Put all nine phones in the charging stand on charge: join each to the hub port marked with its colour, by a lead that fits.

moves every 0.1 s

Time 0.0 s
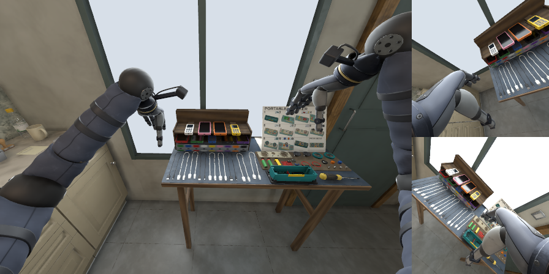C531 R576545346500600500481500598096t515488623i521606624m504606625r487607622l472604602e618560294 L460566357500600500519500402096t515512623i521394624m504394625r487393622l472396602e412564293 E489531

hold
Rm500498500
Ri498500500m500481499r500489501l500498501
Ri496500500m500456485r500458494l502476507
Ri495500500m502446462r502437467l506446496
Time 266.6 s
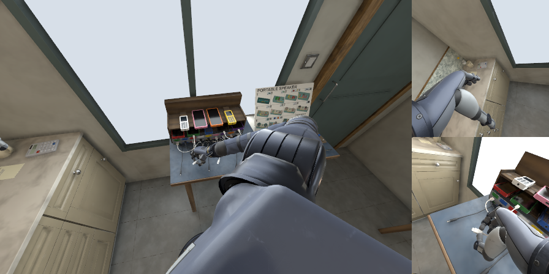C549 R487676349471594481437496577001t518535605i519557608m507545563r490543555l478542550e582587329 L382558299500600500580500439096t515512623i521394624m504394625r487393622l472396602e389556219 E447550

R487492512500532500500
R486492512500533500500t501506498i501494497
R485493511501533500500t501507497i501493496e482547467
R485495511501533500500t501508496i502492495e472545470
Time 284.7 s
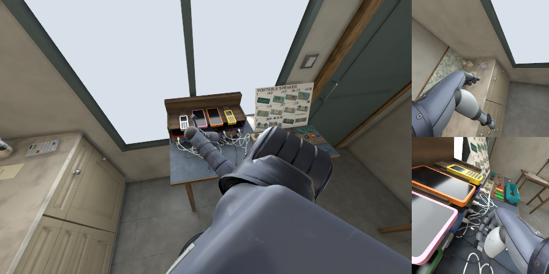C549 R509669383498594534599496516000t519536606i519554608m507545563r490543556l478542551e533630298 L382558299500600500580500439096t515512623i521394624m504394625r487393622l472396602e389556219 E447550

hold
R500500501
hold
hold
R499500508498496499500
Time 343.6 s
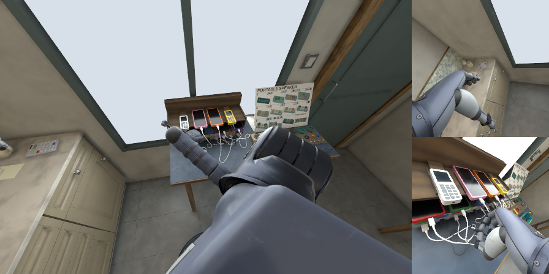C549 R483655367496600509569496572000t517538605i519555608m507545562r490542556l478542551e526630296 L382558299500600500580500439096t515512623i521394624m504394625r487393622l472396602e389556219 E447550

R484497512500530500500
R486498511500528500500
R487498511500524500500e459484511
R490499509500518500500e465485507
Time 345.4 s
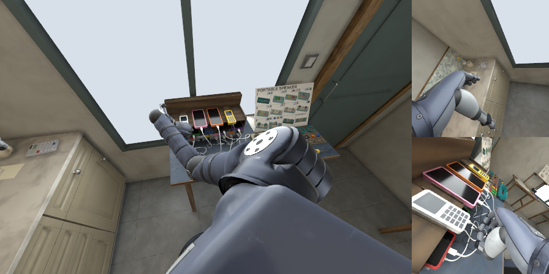C549 R473654379503600508599496516000t517538605i519555608m507545562r490542556l478542551e495616308 L382558299500600500580500439096t515512623i521394624m504394625r487393622l472396602e389556219 E447550

R499500508
R499500506
R500500504
R500500503
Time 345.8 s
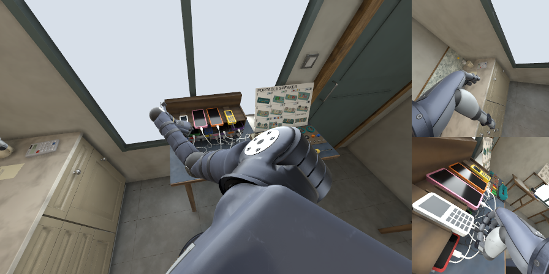C549 R472654382503600508599496515000t517538605i519555608m507545562r490542556l478542551e494615310 L382558299500600500580500439096t515512623i521394624m504394625r487393622l472396602e389556219 E447550

R499500503
R499499503
R499499503
R499500504
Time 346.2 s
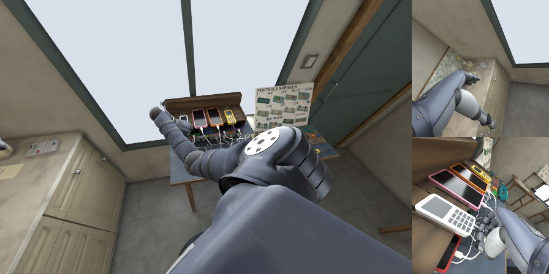C549 R472654383503600508599496515000t517538605i519555608m507545562r490542556l478542551e494614312 L382558299500600500580500439096t515512623i521394624m504394625r487393622l472396602e389556219 E447550

R499500504
R499499504
hold
hold
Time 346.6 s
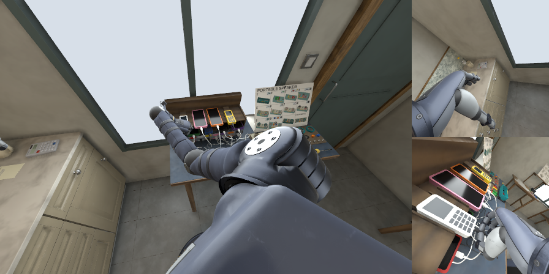C549 R472654384503600507599496515000t517538605i519555608m507545562r490542556l478542551e493613313 L382558299500600500580500439096t515512623i521394624m504394625r487393622l472396602e389556220 E447550

hold
R499500504
R499500505
R498499507
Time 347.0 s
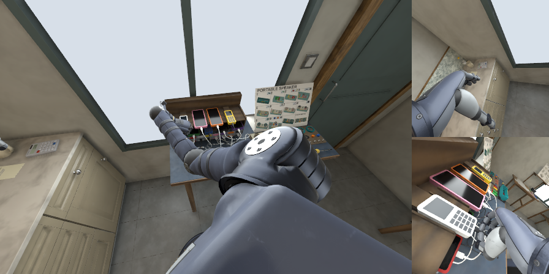C549 R472654385503600507599496515000t516538605i519555608m507545562r490542556l478542551e493613313 L382558299500600500580500439096t515512623i521394624m504394625r487393622l472396602e389556220 E447550

R498499508t504515492i504483488r500501500
R498500508
R499500506
hold
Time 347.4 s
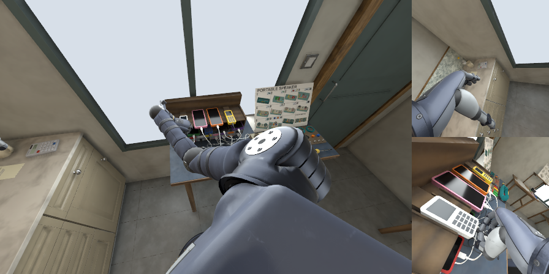C549 R471654386503600508599496515000t516538605i519555608m507545562r490543556l478542551e493612314 L382558299500600500580500439096t515512623i521394624m504394625r487393622l472396602e389556220 E447550

hold
R499500505
hold
Rt503511494i503487491
R499499503t501504498i501495497
R500499502t500499500i500501500
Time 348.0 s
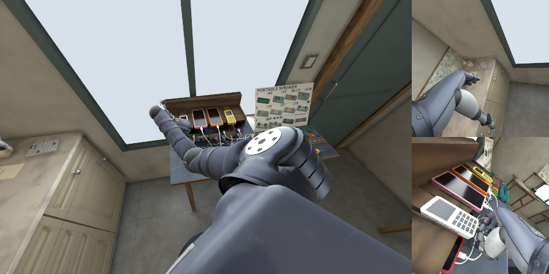C549 R471654386503600508599496515000t516537605i519555608m507545562r490543556l478542551e493612314 L382558299500600500580500439096t515512623i521394624m504394625r487393622l472396602e389556220 E447550

R500500501t500498500i500502500
R500500499t500497500i499503500
R501498496t500495502i499504500
R502496494t500489501i498513499m500499505r500499502l500498504
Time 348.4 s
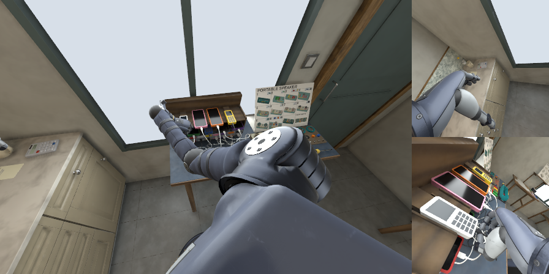C549 R472653384503600508599496515005t516532606i518560608m507545562r490543556l478542551e493613313 L382558299500600500580500439096t515512623i521394624m504394625r487393622l472396602e389556219 E447550

R503495488t500483501i498519499m500498507r500498506l500499503
R504496481t499487501i498515500m500499508r500498506l501498505
R507497472500498500500t500493500i499507500m500500506r500500502l501499503e503517470
R511496465501495500500m500500505r500500502e505521459
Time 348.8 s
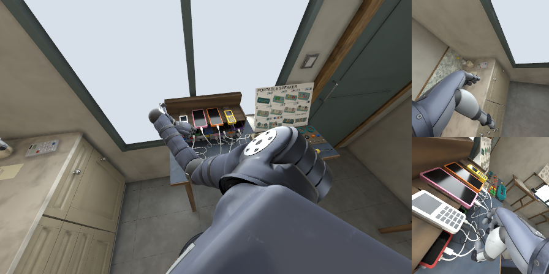C550 R474652377502600508599496517027t515518607i516577608m507543571r490541562l478539556e495618305 L382558299500600500580500439096t515512623i521394624m504394625r487393622l472396602e389556219 E447550

R514495463503488500500r500500502l500500502e521525459
R516496466504481500500e541527466
R518497469505477501500r500500502l500500502e553525472
R520498472504476502500r500500502e555520472
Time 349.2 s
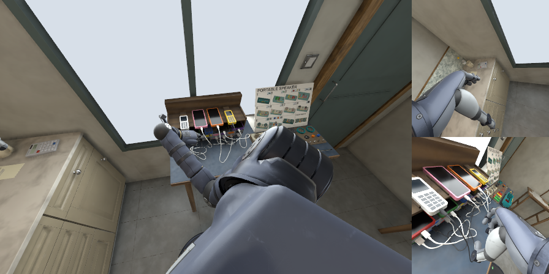C549 R481650361497599515589496545028t516517607i516577608m507543574r490541564l478539558e511629289 L382558299500600500580500439096t515512623i521394624m504394625r487393622l472396602e389556219 E447550

R519499476503477503500l501500502e550514473
R517499480503481502500e544508476
R513499486503486502500
R509499491502490501500
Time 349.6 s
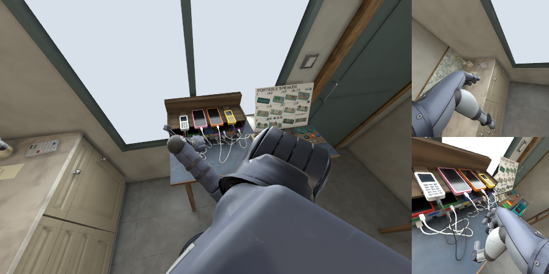C549 R488649353489598518574496567028t516517607i516577608m507543574r490541566l479539560e530633279 L382558299500600500580500439096t515512623i521394624m504394625r487393622l472396602e389556219 E447550

R505500495501495501500
R503500498500498501500
R501500500
hold
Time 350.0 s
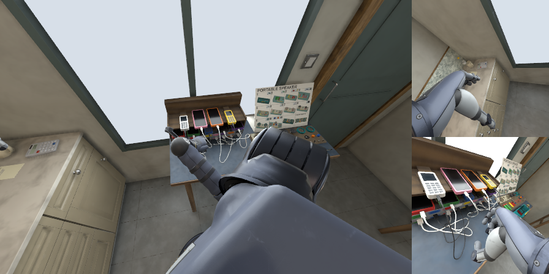C549 R489649352488598518572496570028t516517607i516577608m507543574r490541566l479539560e534633277 L382558299500600500580500439096t515512623i521394624m504394625r487393622l472396602e389556219 E447550

hold
hold
hold
hold
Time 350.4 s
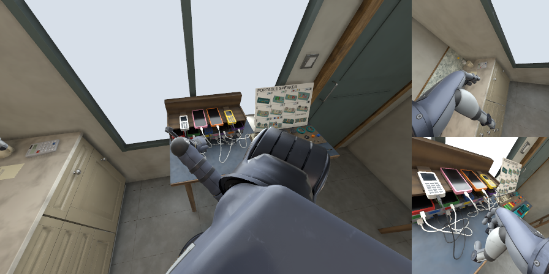C549 R489649352488598518572496570028t516517607i516577608m507543574r490541566l479539560e534633277 L382558299500600500580500439096t515512623i521394624m504394625r487393622l472396602e389556219 E447550

hold
hold
hold
hold
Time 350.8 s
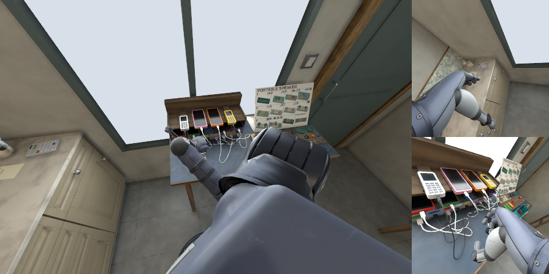C549 R489649352488598518572496570028t516517607i516577608m507543574r490541566l479539560e534633277 L382558299500600500580500439096t515512623i521394624m504394625r487393622l472396602e389556219 E447550

done
